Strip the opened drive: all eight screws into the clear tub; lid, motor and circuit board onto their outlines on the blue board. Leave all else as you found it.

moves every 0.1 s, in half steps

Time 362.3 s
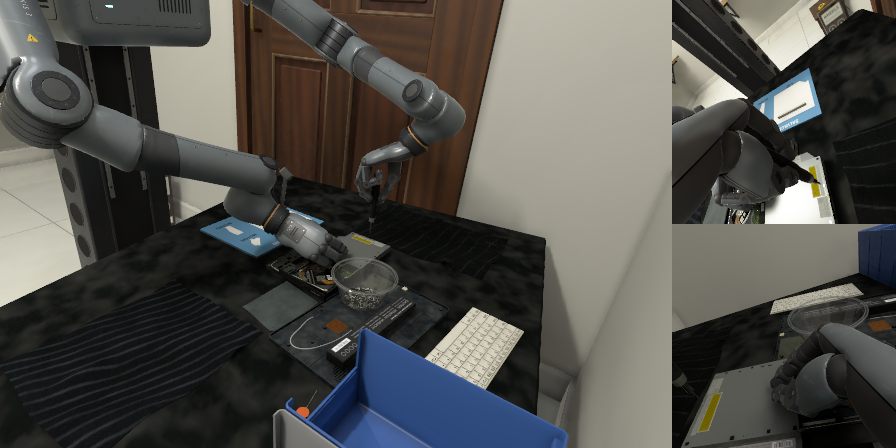C526 R513607435563563545558500419000t517542623i524553625m506544571r487541563e411531386 L532583456496600497594503467008t516466623i525442624m506441624r486457556e507509512

L503510500
L501508499
L500506497
hold
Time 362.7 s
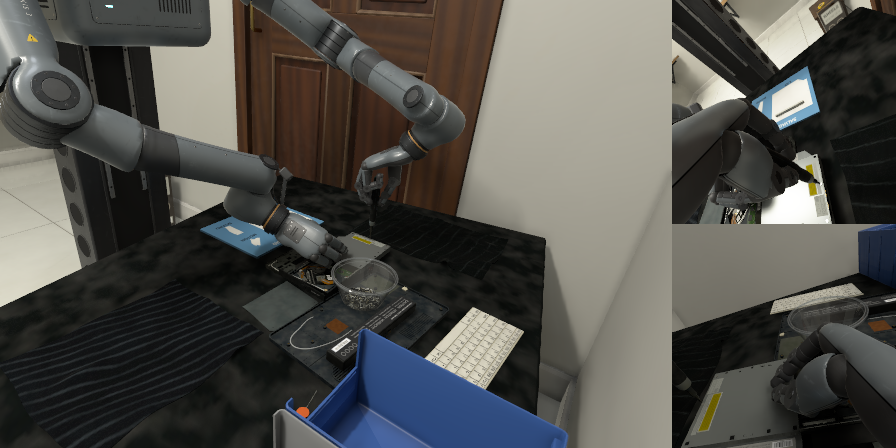C526 R513607435563563545558500419000t517542623i524553625m506544571r487541563e411531386 L533585456496600497594503467008t516466623i525442624m506441624r486457556e507510511

L500502500
hold
L500502500
hold
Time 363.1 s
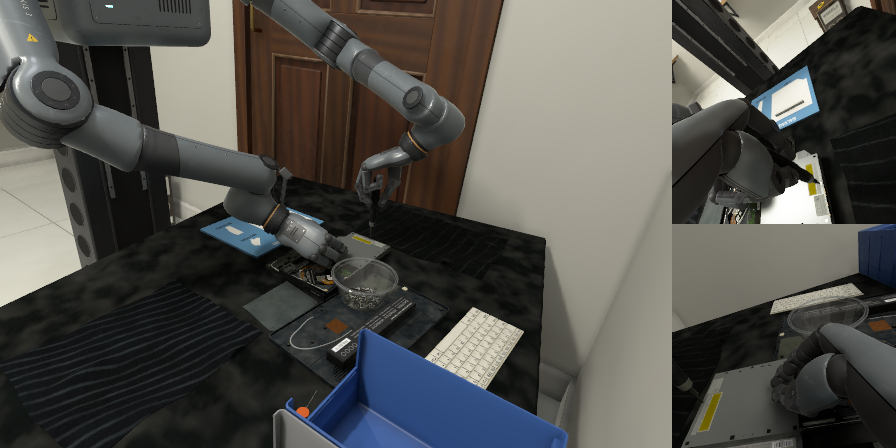C526 R513607435563563545558500419000t517542623i524553625m506544571r487541563e411531386 L533586456496600497594503467008t516466623i525442624m506441624r486457556e507510511

hold
hold
L500498500
L499496501
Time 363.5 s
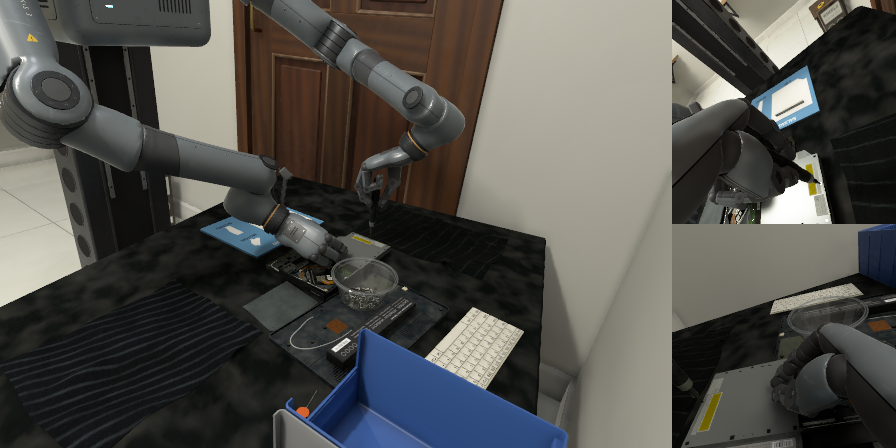C526 R513607435563563545558500419000t517542623i524553625m506544571r487541563e411531386 L533586456496600497594503467008t516466623i525442624m506441624r486457556e507510511

L499498501
L500502500
hold
hold
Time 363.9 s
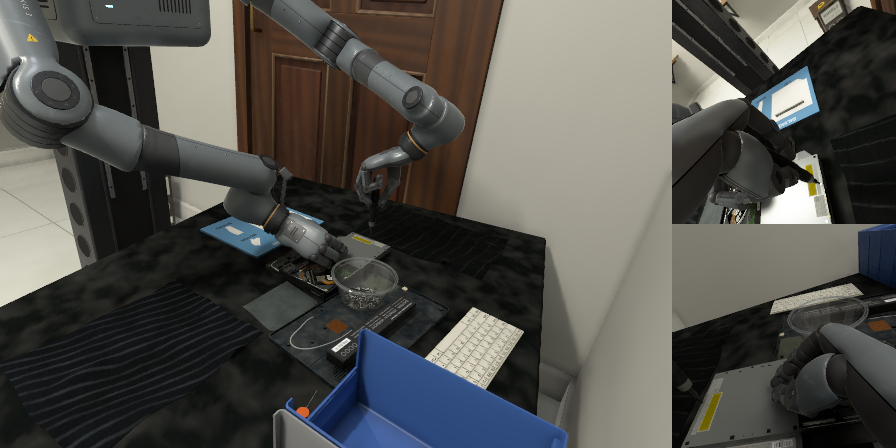C526 R513607435563563545558500419000t517542623i524553625m506544571r487541563e411531386 L533586456496600497594503467008t516466623i525442624m506441624r486457556e507510511

L500500500
hold
hold
L500502500
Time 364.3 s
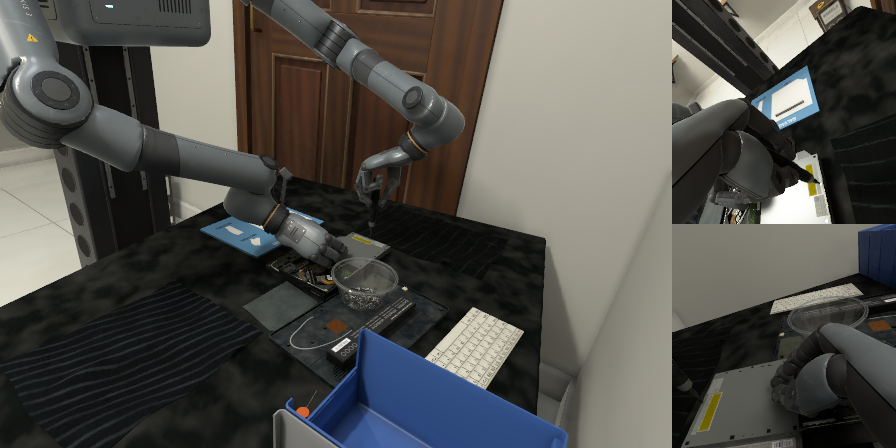C526 R513607435563563545558500419000t517542623i524553625m506544571r487541563e411531386 L533586456496600497594503467008t516466623i525442624m506441624r486457556e507510511

L500504500
hold
hold
L500504500500482500500
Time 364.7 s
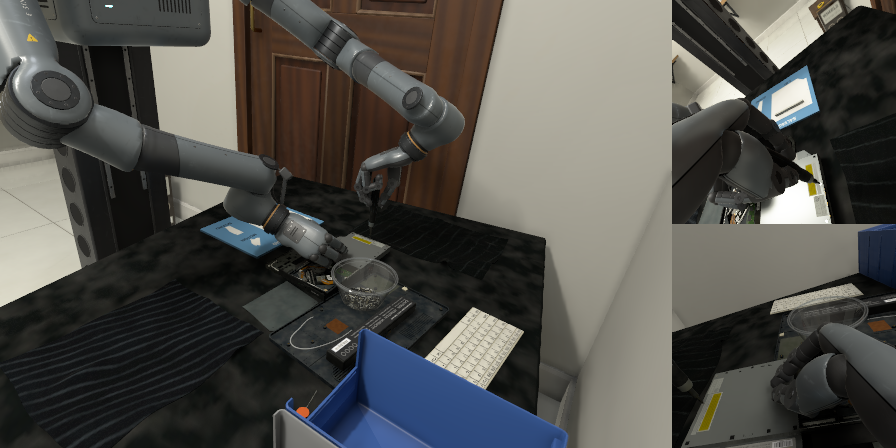C526 R513607434563563545558500419000t517542623i524553625m506544571r487541563e411531386 L533586456496600497594503467008t516466623i525442624m506441624r486457556e506510511

L499504501500458500500
L497504503500424500500
L496502501500396500500
L494502503500384500500
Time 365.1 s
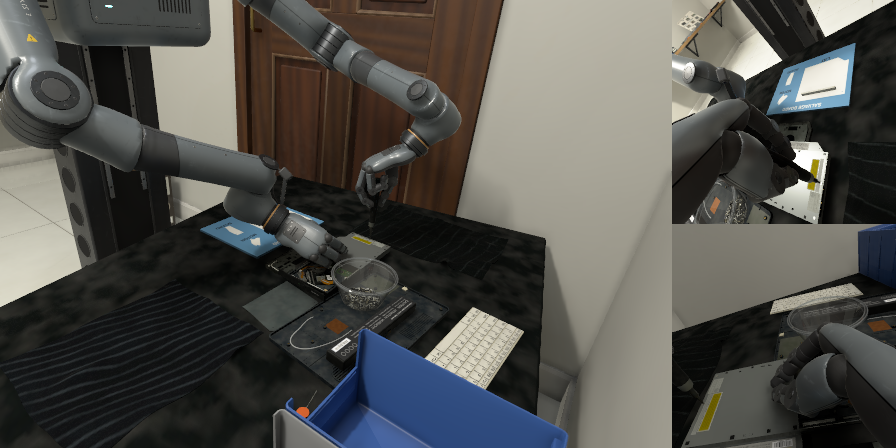C526 R513607434563563545558500419000t517542623i524553625m506544571r487541563e411531386 L532586456498600496598502519008t516466623i525442624m506441624r486457556e503512522

L496502501500380500500e453504605
L496502499500382500500
L494502497500384500500
L496502496500390500500
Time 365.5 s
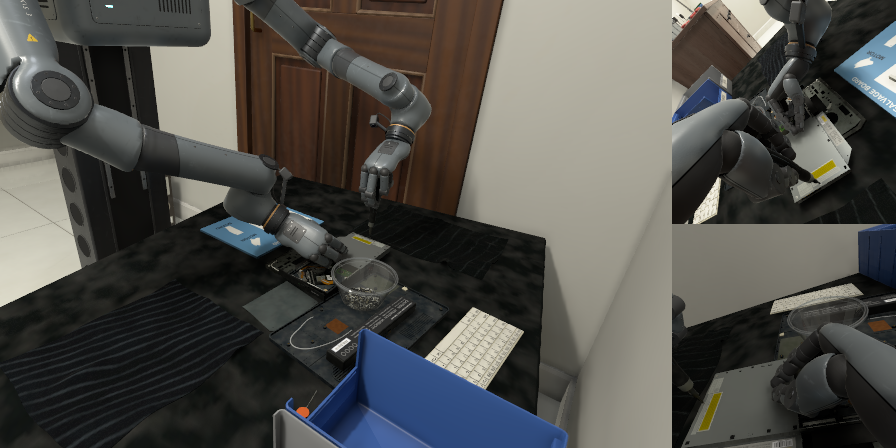C526 R513607434563563545558500419000t517542623i524553625m506544571r487541563e411531386 L531586455502600497548502588008t516466623i525442624m506441624r486457556e492512543

L497502494499398499500
L500500497499402499500e428530542
L501502501499404499500
L503502503499402499500e387588487
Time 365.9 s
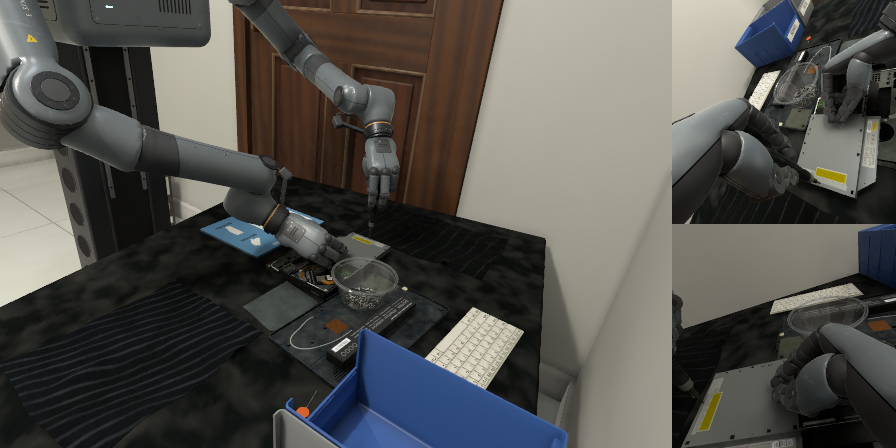C526 R513607434563563545558500419000t517542623i524553625m506544571r487541563e411531385 L531585455504600499476502597008t516466623i524442624m506441624r486457556e477518552

L499502501500398497500
L497504500500394497500
L500504497500388497500
L500504494501382499500
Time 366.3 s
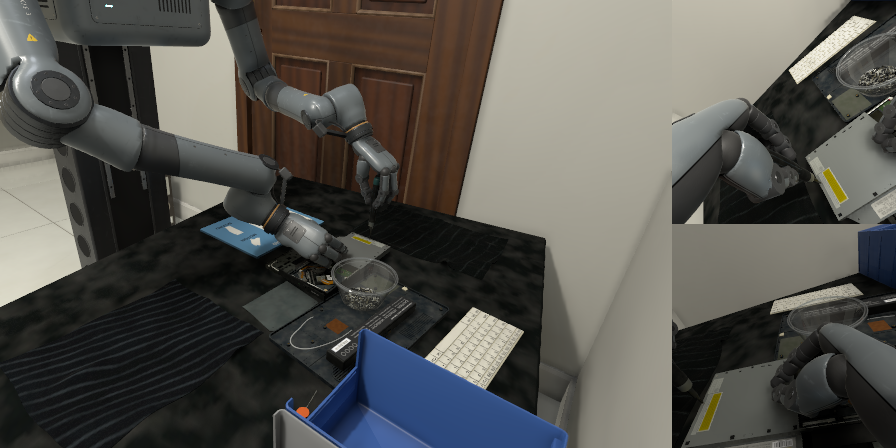C526 R513607434563563545558500419000t517542623i524553625m506544571r487541563e411531386 L532585455504600501414503551008t516466623i524442624m506441624r486457556e452539536

L497506494504380499500e456544376
L499506496504380499500e525520412
L501506499503380500500e564506429
L504504501501390499500e572498430
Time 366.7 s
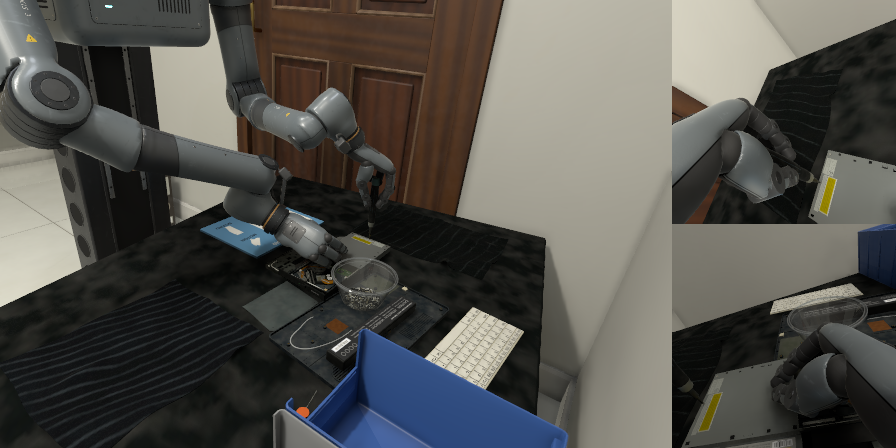C526 R513607434563563545558500419000t517542623i524553625m506544571r487541563e411531386 L532585454501600504406503466008t516466623i524442624m506441624r486457556e453544515

R501504499 L504496501503416500500e549496436
L503492503503460500500
Rt499501499 L500492500501528501500
R500502500 L499496501501584501500
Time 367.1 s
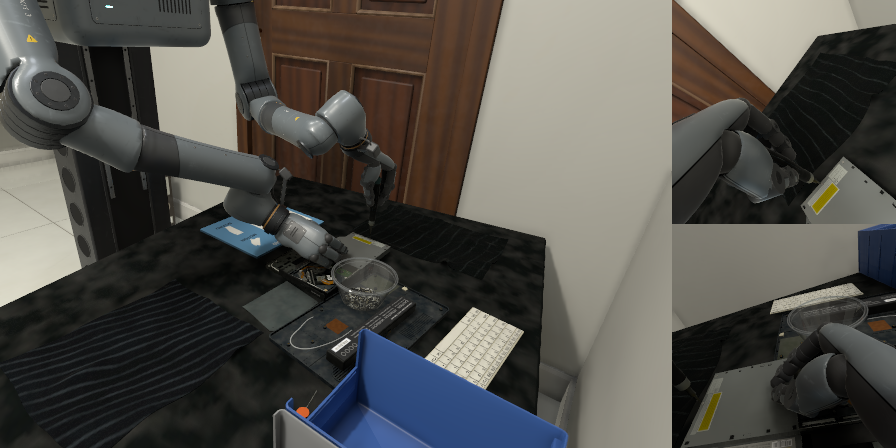C526 R513607434563563545558500419000t517542623i524553625m506544571r487541563e411531386 L532584454500600505418503442008t516466623i524442624m506441624r486457556e459544510

L499498501500608503500
L499498499500612503500
L499498499499612501500
L497498500499612501500e539434614
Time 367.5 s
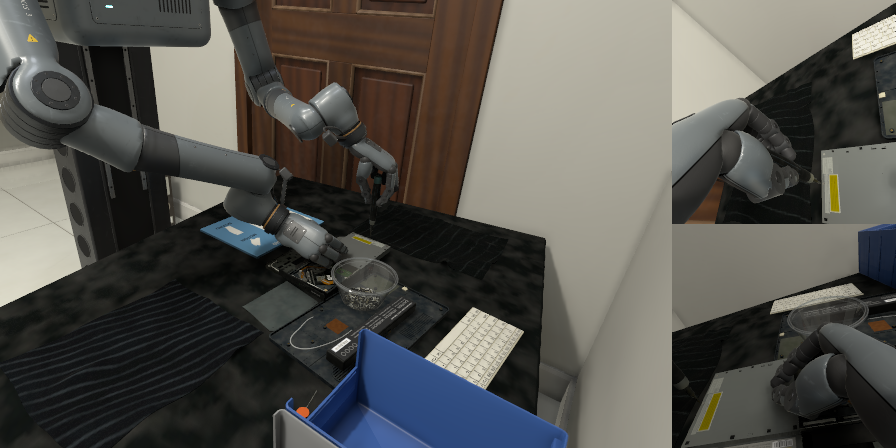C526 R513607434563563545558500419000t517542623i524553625m506544571r487541563e411531386 L532584454503600505402502520008t516466623i524442624m506441624r486457556e461537535

L497498503497612503500
L500498503497610503500e584394588
L503496503496600501500
Ri500497499 L503496503497594503500
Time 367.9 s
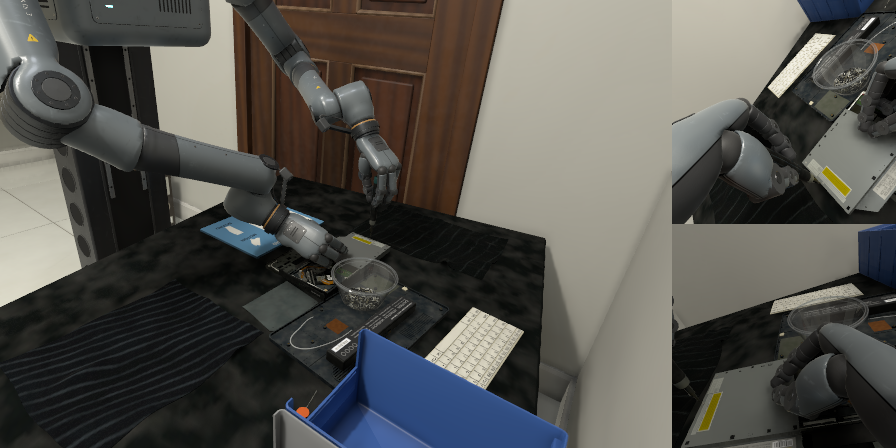C526 R514607435563563545558500419000t517542623i524553625m506544571r487541563e411531386 L531584454505600501446502584008t516466623i524442624m506441624r486457556e477517553

L503496500497584503500
Rt500502500 L506494500497576503500
L501496499499570501500
L501496499499574501500
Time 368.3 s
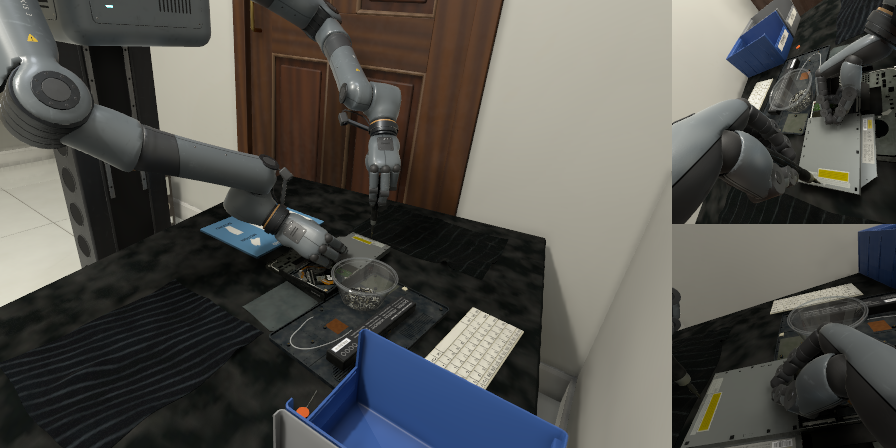C526 R513607434563563545558500419000t517542623i524553625m506544571r487541563e411531386 L532584454504600498501502600008t516466623i524442624m506441624r486457556e496496551

L499498501499580501500
Rt499502499 L499498501497582503500
L500500503499592504500
L501500501499606504500
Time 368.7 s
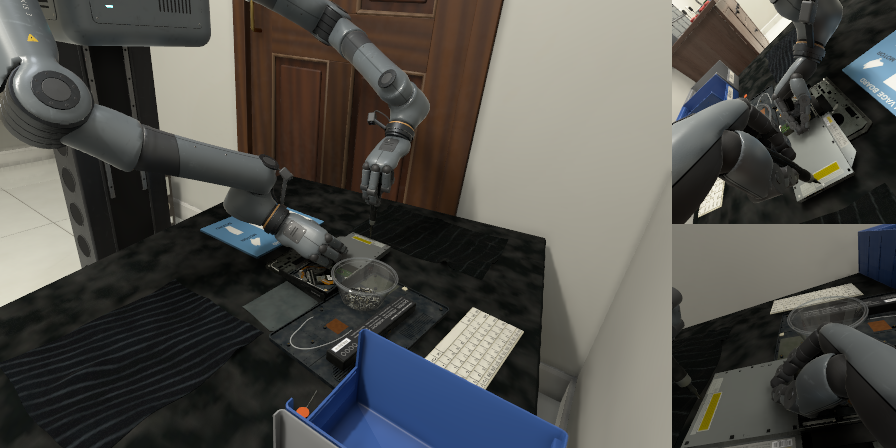C526 R513607435563563545558500419000t517542623i524553625m506544571r487541563e411531386 L532585455501600496560502580008t516466623i524442624m506441624r486457556e502500540

L503500500499610501500
Ri500498499 L504500501499610501500e537506402
L504500501500612500500
L506498500500608500500
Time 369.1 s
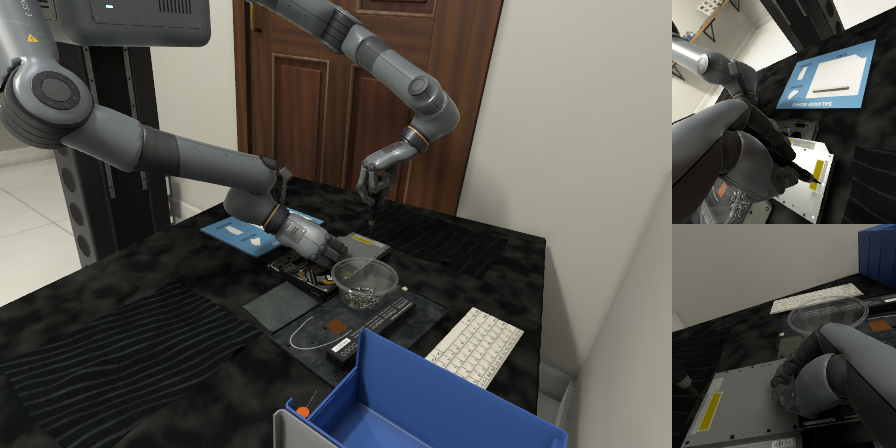C526 R513607435563563545558500419000t517542623i524553625m506544571r487541563e411531386 L532585456497600495599503510008t516466623i524442624m506441624r486457556e509503520

L501502499503582500500
L500504500501550499500e508496463
L500504500500524500500
L503502503
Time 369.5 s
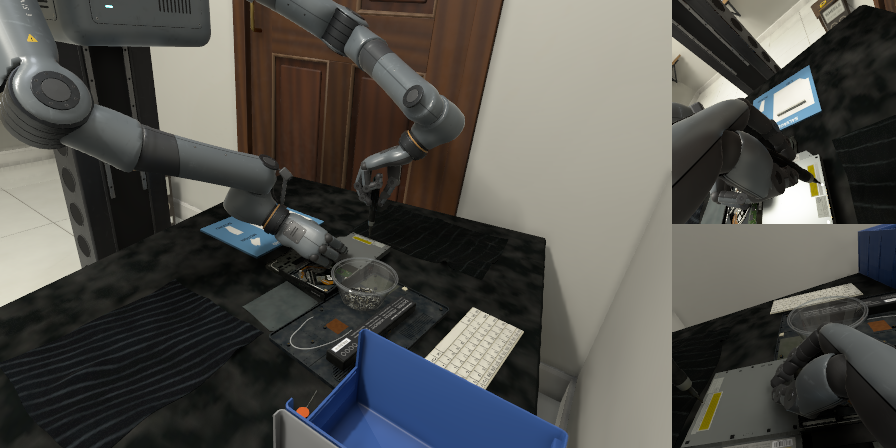C526 R513607434563563545558500419000t517542623i524553625m506544571r487541563e411531386 L532585456496600497595503468008t516466623i524442624m506441624r486457556e511502511

L500504503
Rt499501500 L500502500501500499500
L499500499
hold
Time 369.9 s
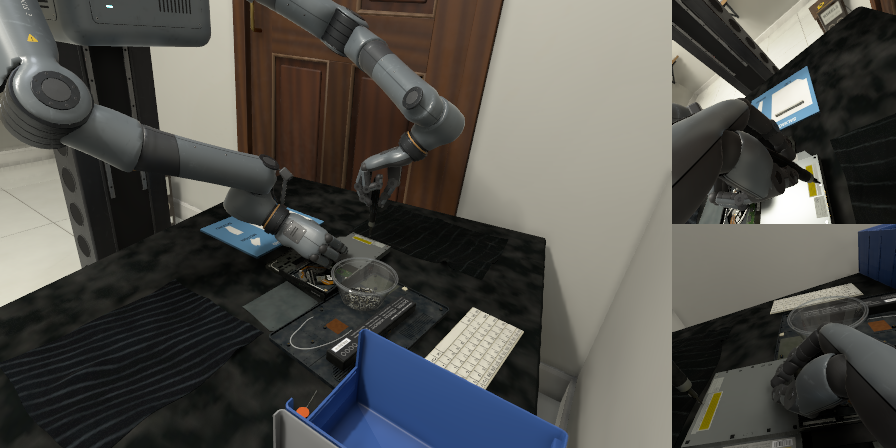C526 R513607434563563545558500419000t517542623i524553625m506544571r487541563e411531386 L532586456496600498594503467008t516466623i524442624m506441624r486457556e511503511

hold
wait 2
L500498500
L501496499
hold
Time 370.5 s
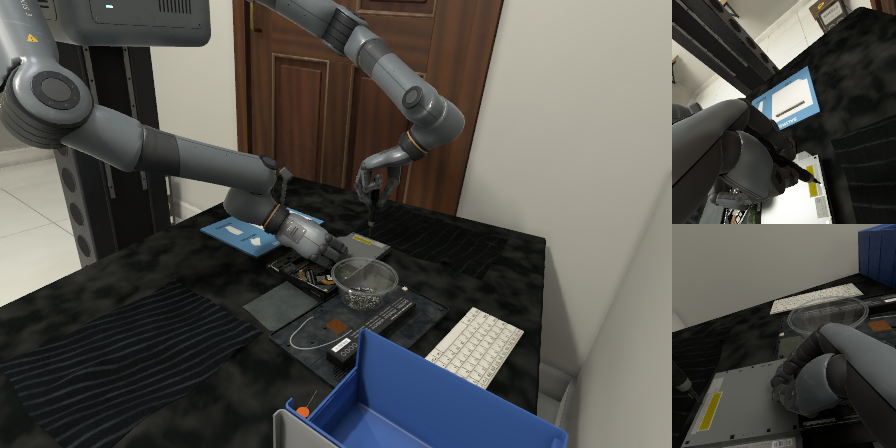C526 R513607434563563545558500419000t517542623i524554625m506544571r487541563e411531386 L532585456496600498594503467008t516466623i524442624m506441624r486457556e511503511

L503498497t506465484m500520488
L501502499
L500504500
Rt499501499
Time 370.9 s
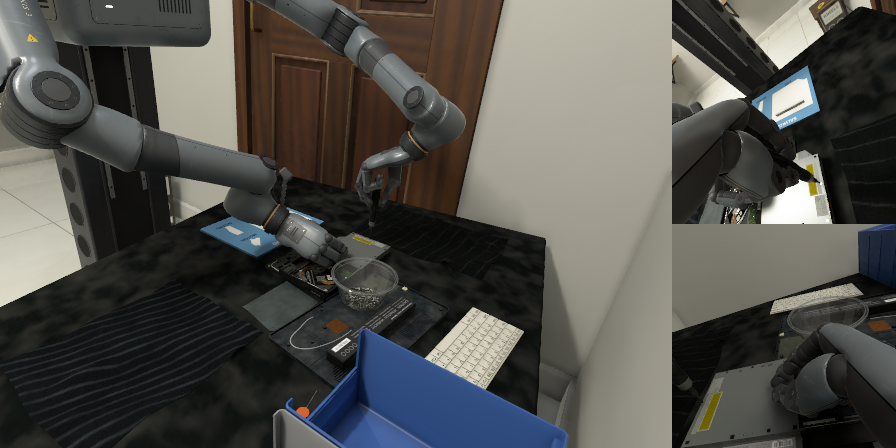C526 R513607434563563545558500419000t517542623i524554625m506544571r487541563e411531386 L533586456496600498594503467008t517466623i524442624m506441624r486457556e511503510

hold
hold
hold
hold
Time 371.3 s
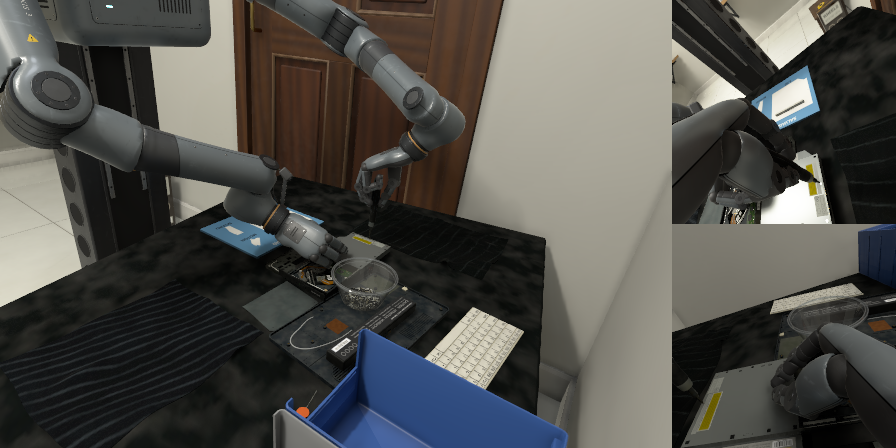C526 R513607434563563545558500419000t517542622i524553625m506544571r487541563e411531386 L533586456496600498594503467008t517466623i524442624m506441624r486457556e511503510

hold
hold
hold
L501498499
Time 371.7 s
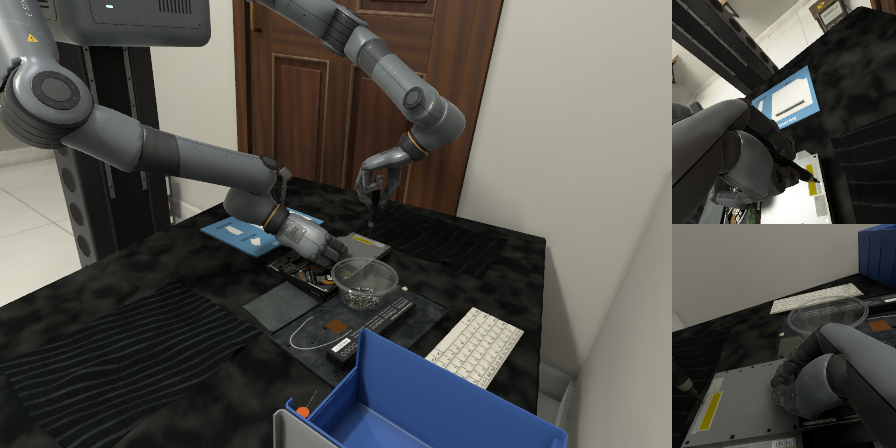C526 R513607434563563545558500419000t517542622i524553625m506544571r487541563e411531386 L533586456496600498594503467008t517466623i524442624m506441624r486457556e511503510

L503496500
L501498499
L501502499
hold
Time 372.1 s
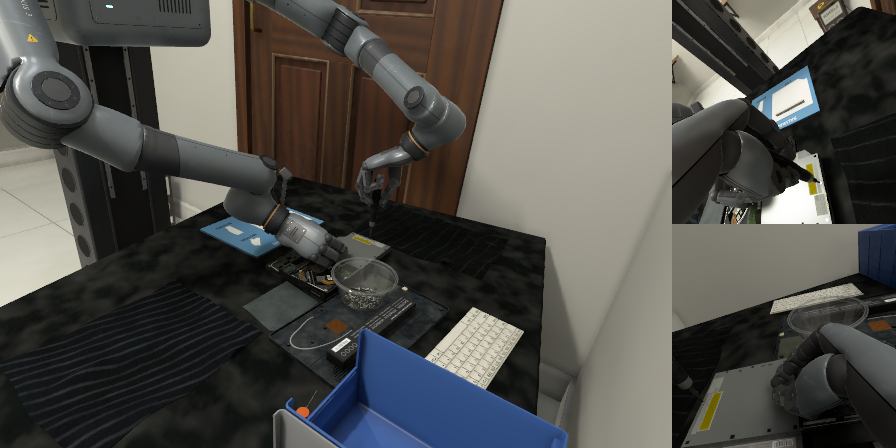C526 R513607434563563545558500419000t517542622i524553625m506544571r487541563e411531386 L533586455496600498594503467008t517466623i524442624m506441624r486457556e511503510

L500502500
hold
hold
hold
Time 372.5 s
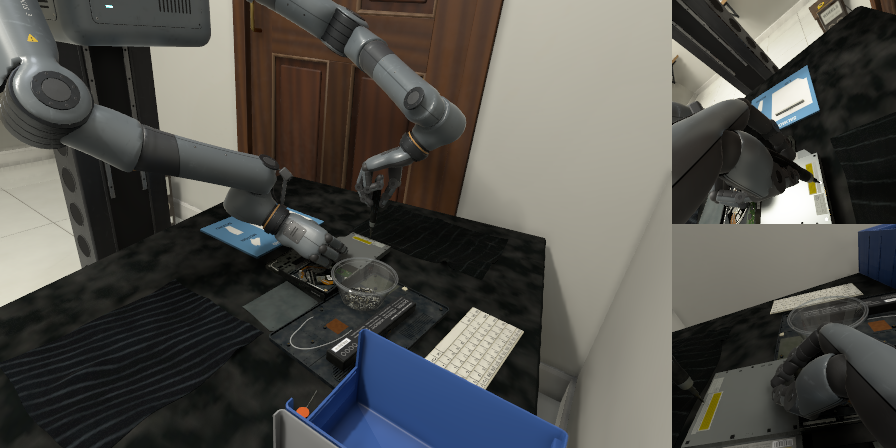C526 R513607434563563545558500419000t517542622i524553625m506544571r487541563e411531386 L533586455496600498594503467008t517466623i524442624m506441624r486457556e511503510

hold
hold
L500498500
L500496500
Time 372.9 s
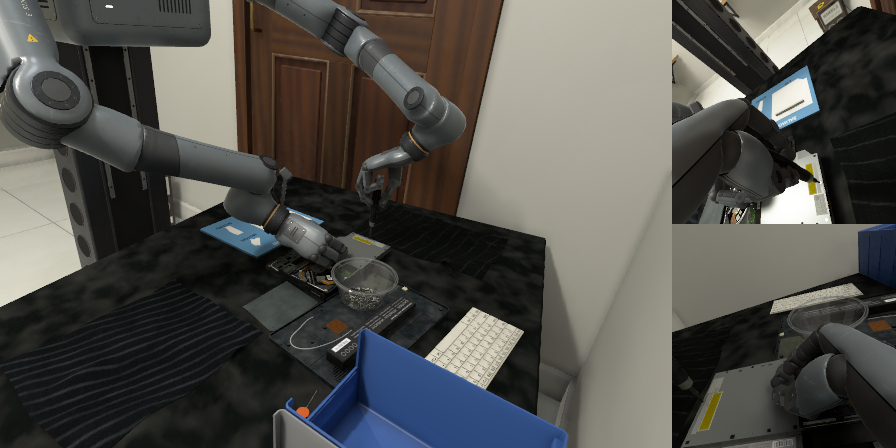C526 R513607434563563545558500419000t517542622i524553625m506544571r487541563e411531386 L533586455496600498594503467008t517466623i524442624m506441624r486457556e511503510

Ri500497499 L500498500
L500502500
hold
hold
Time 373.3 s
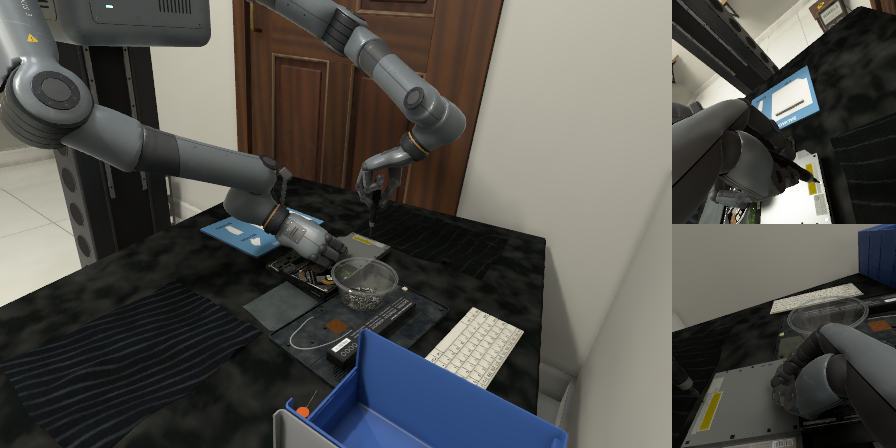C526 R513607434563563545558500419000t517542622i524553625m506544571r487541563e411531386 L533586455496600498594503467008t517466623i524442624m506441624r486457556e511503510

hold
L497502503499482499500
L494504503499458499500
L494504503500426497500
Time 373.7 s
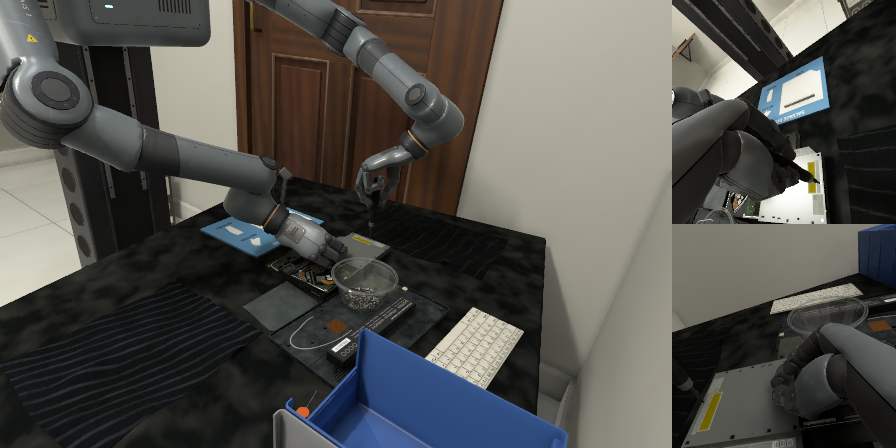C526 R513607434563563545558500419000t517542622i524553625m506544571r487541563e411531386 L532586456498600496599502489008t517466623i524442624m506441624r486457556e510503514

L497504503500400497500
Rt500502500 L497502503500390500500e477486595
L496502501499386501500t504465483
L496502499500386500500
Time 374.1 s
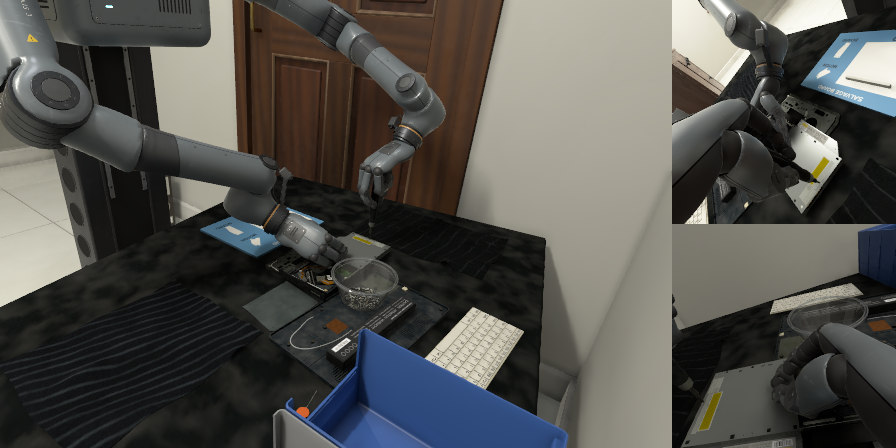C526 R513607434563563545558500419000t517542623i524553625m506544571r487541563e411531386 L532586456501600496582501557008t517466623i524442624m506441624r486457556e506501533

L494502497500388500500
L496502496499404499500
L496502496499420499500
L499502496499430499500
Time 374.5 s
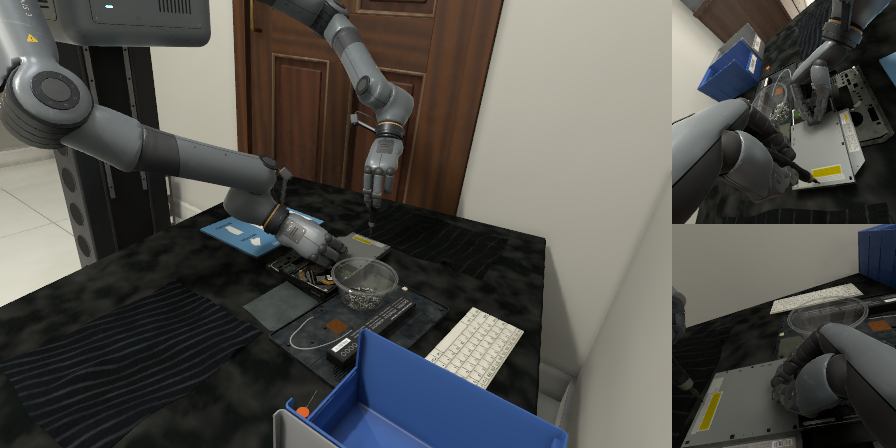C526 R513607434563563545558500419000t517542623i524553625m506544571r487541563e411531386 L531586455504600498524501597008t516466623i524442624m506441624r486457556e499495547

L501502499499432499500
L501502499499432499500e449546532
Rt499501499 L504502501499426499500e418592529
L507502507499418499500
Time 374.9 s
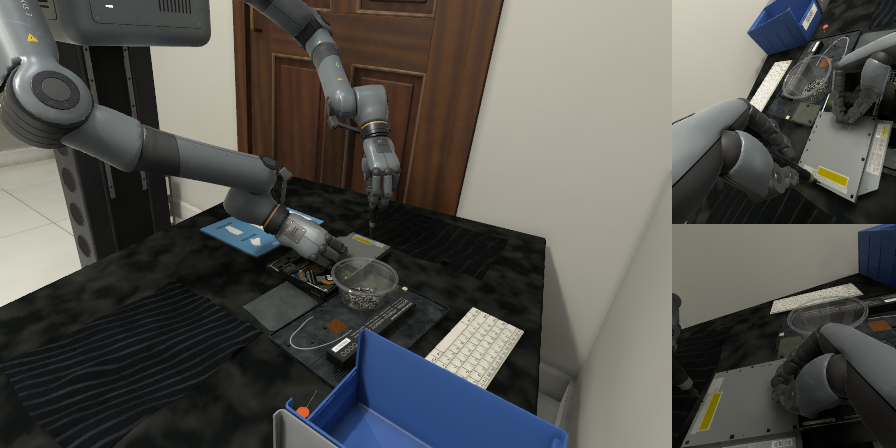C526 R513607434563563545558500419000t517542623i524553625m506544571r487541563e411531386 L531585455504600500464501593008t516466623i524442624m506441624r486457556e489504553

L504502504500404497500
Ri500498500 L499502499500392497500
L499500496500386497500
L499502496503384497500
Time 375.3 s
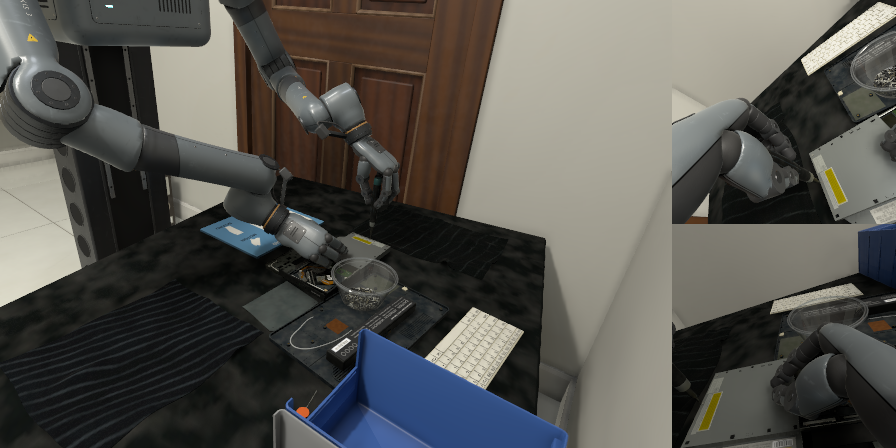C526 R513607434563563545558500419000t517542622i524553625m506544571r487541563e411531386 L532585455502600502408501539008t516466623i524442624m506441624r486457556e467529545

L499502496503384497500
L499502496503386497500e468558376
L500504497501384499500
Ri500497499 L500502497503390500500e505522378
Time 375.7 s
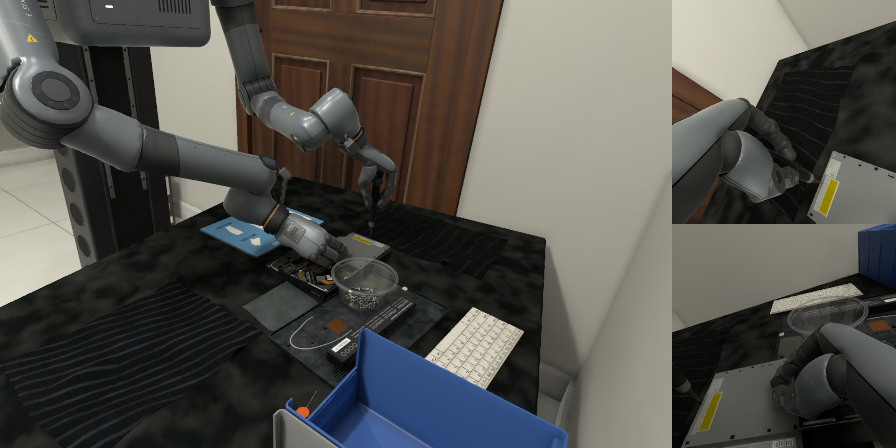C526 R513607434563563545558500419000t517542622i524553625m506544571r487541563e411531386 L532585454500600503406502466008t516466623i524442624m506441624r486457556e458543519

L500496497503416500500
L501492499503458500500
L503492497503526503500
L503496497503584506500
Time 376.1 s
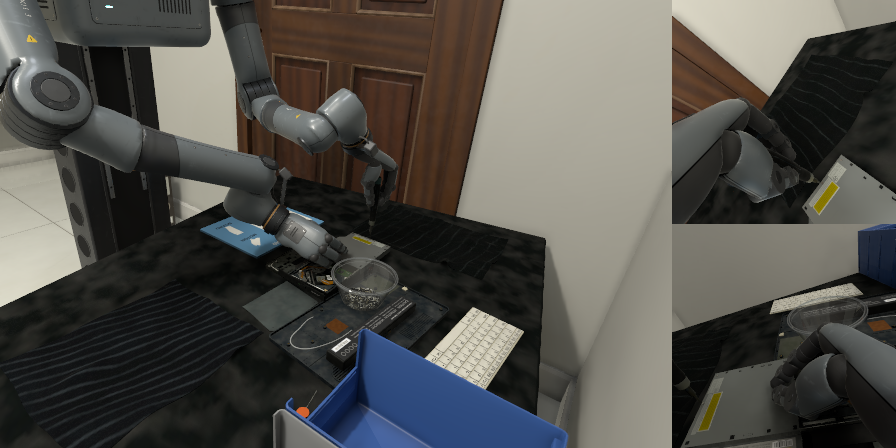C526 R513607434563563545558500419000t517542622i524553625m506544571r487541563e411531386 L533584454498600505414501449008t516466623i524442624m506441624r486457556e460544510

L501498499503610508500
L503498497500614508500
L503498494497616509500
L501498496496616510500e543440604
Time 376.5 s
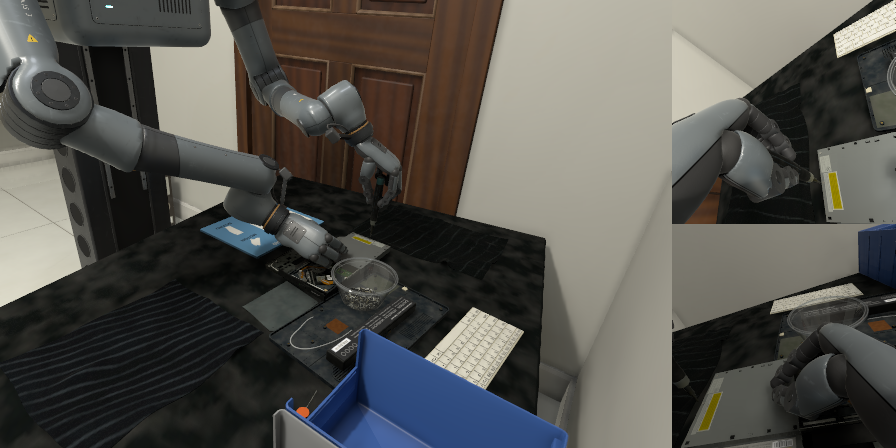C526 R513607434563563545558500419000t517542622i524553625m506544571r487541563e411531386 L533584453498600508405496531008t516466623i524442624m506441624r486457556e463538532

L501496501494616509500
L503496506492614506500
L506496506492602506500
L509496506492592506500
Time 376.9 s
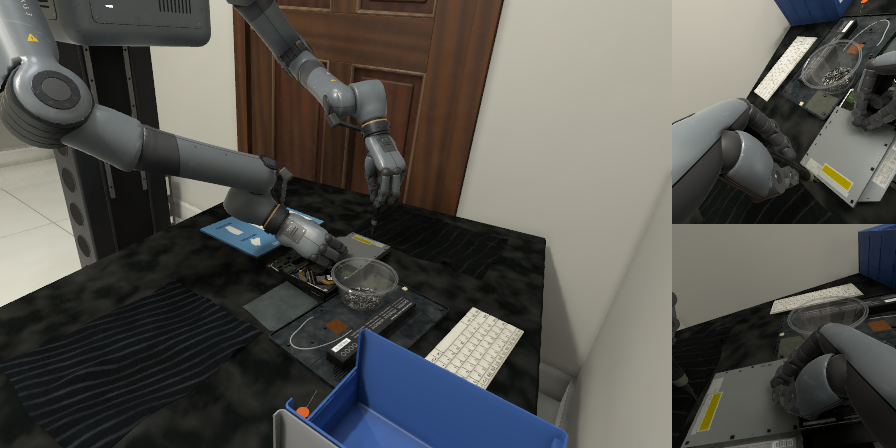C526 R513607434563563545558500419000t517542622i524553625m506544571r487541563e411531386 L533584454499600506457495590008t516466623i524442624m506441624r486457556e478520549

L503496500492588506500
L491496489493584504500
L490498487494588506500
L494498494494596506500
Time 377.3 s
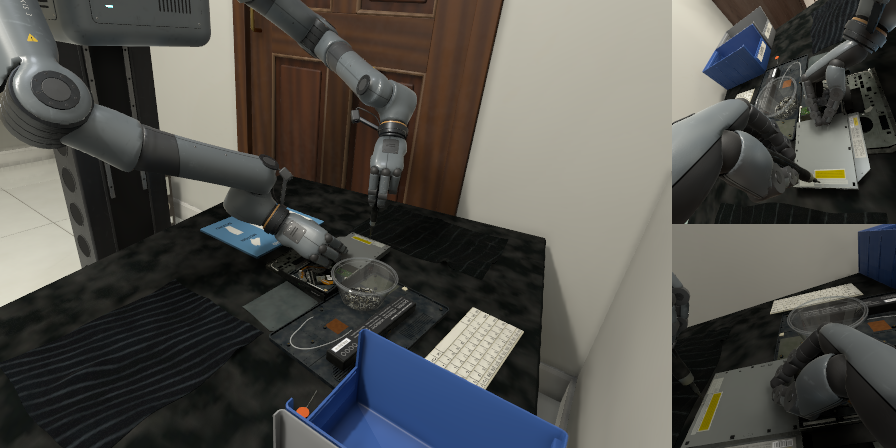C526 R513607434563563545558500419000t517542622i524553625m506544571r487541563e411531386 L532584453499600503521498598008t516466623i524442624m506441624r486457556e493507547

L499498501493602507500
L504500507493610507500
L507500507492612506500
L504498504492616506500
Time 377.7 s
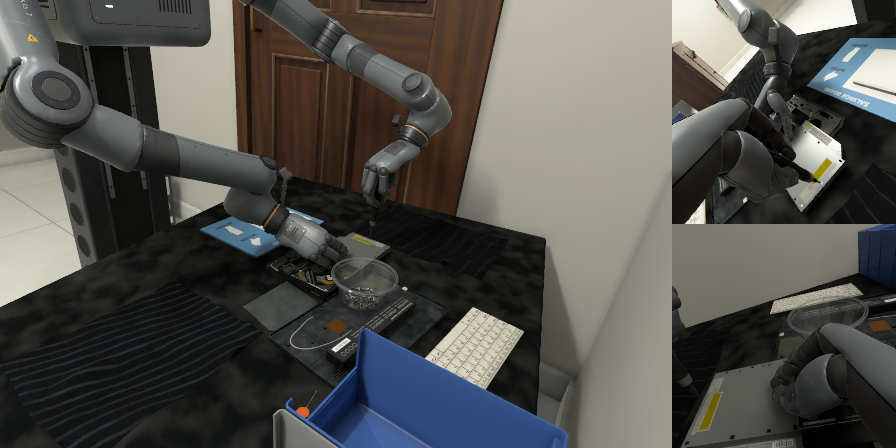C526 R513607434563563545558500419000t517542622i524553625m506544571r487541563e411531386 L533585455496600499586504551008t516466623i524442624m506441624r486457556e502509530

L500498503492616503500e537490405
L499500504493614499500
L499500504494598497500
L497502503496566496500
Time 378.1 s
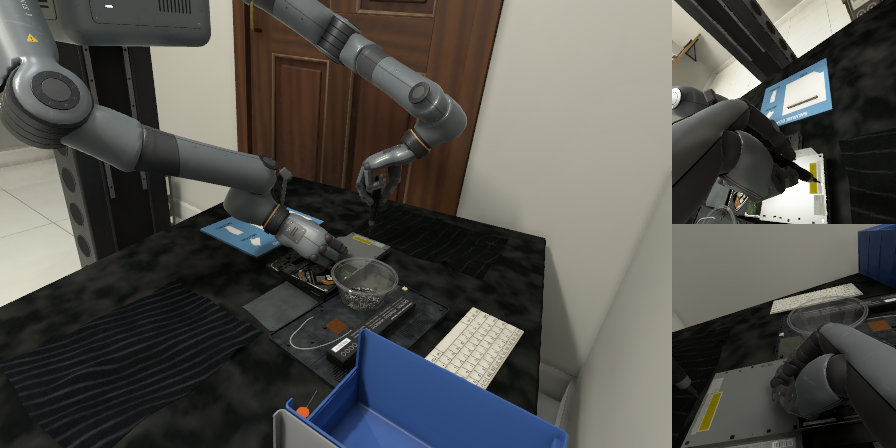C526 R513607434563563545558500419000t517542622i524553625m506544571r487541563e411531386 L533585455496600497597504477008t516466623i524442624m506441624r486457556e508507513

L497504503499538496500
L499506504500516497500
hold
hold
L499500499
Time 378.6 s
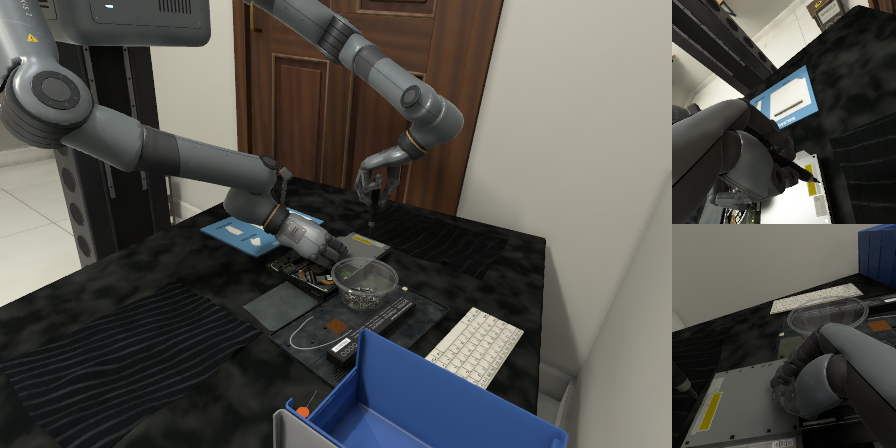C526 R513607434563563545558500419000t517542622i524553625m506544571r487541563e411531386 L533586456497600497594502467008t516466623i524442624m506441624r486457556e508507512

hold
hold
hold
hold
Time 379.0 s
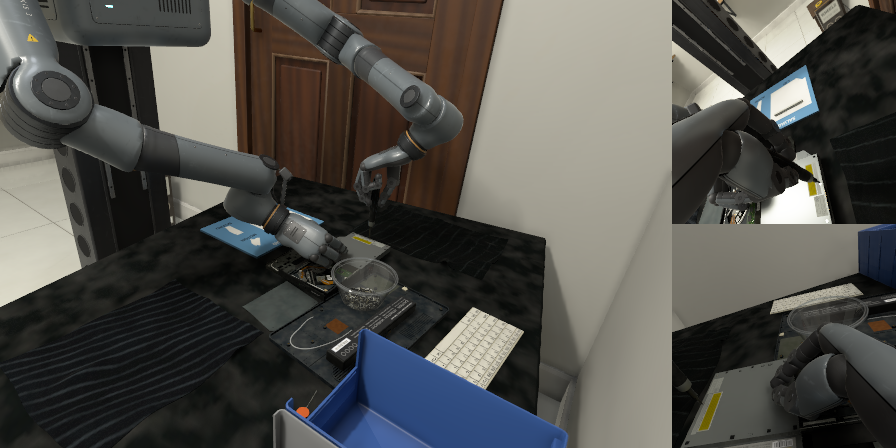C526 R513607434563563545558500419000t517542622i524553625m506544571r487541563e411531386 L532586456497600497594502467008t516466623i524442624m506441624r486457556e508507512

Ri500498499
hold
hold
hold
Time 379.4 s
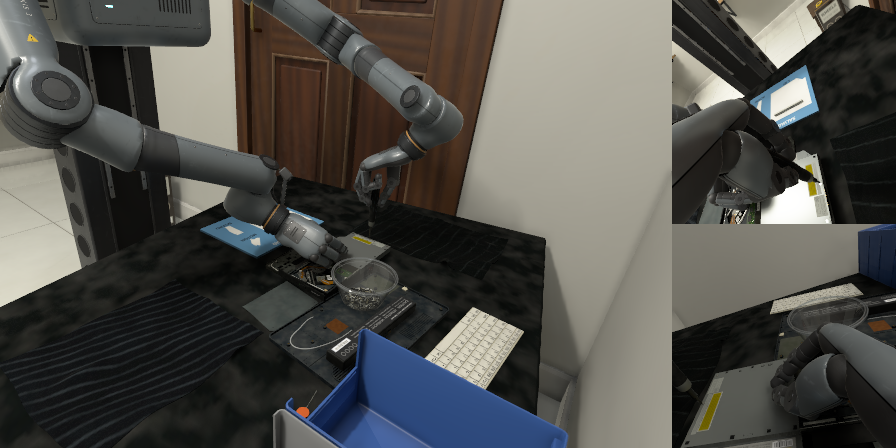C526 R513607434563563545558500419000t517542622i524553625m506544571r487541563e411531386 L532586456497600497594502467008t516466623i524442624m506441624r486457556e508507512

L501498499t505464483m500519489
L503496497
L501498499
L500502500
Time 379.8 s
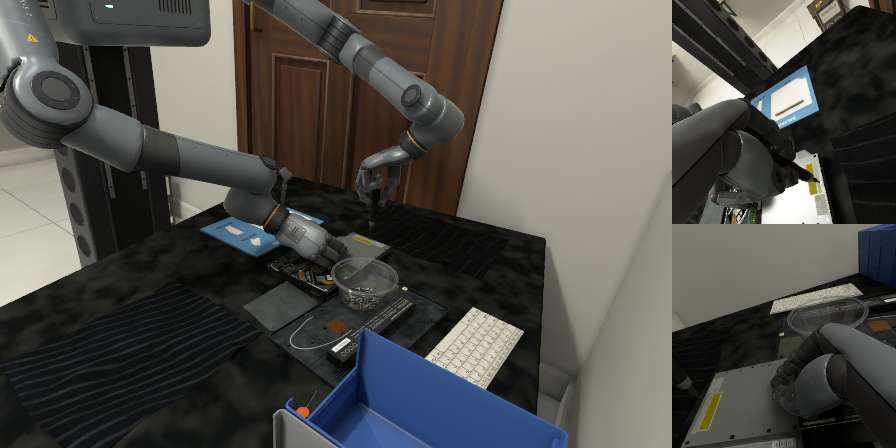C526 R513607434563563545558500419000t517542622i524553625m506544571r487541563e411531386 L533585456497600497594502467008t516466623i524442624m506441624r486457556e508507512

L500504500
hold
hold
hold
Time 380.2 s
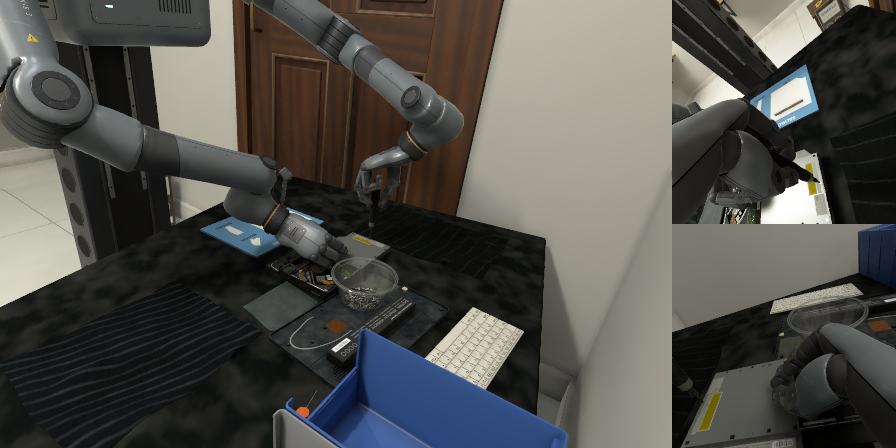C526 R513607434563563545558500419000t517542622i524553625m506544571r487541563e411531386 L533586455497600497594502467008t516466623i524442624m506441624r486457556e508507512

hold
hold
hold
hold
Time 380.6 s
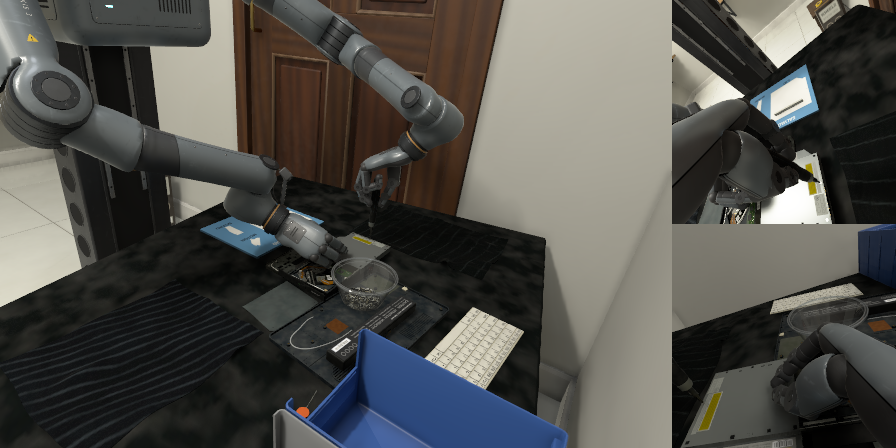C526 R513607434563563545558500419000t517542622i524553625m506544571r487541563e411531386 L533586455497600497594502467008t516466623i524442624m506441624r486457556e508507512

L499502501500480500500
L499502501499456499500
L497502503499428499500e489500554
L496502501500406500500
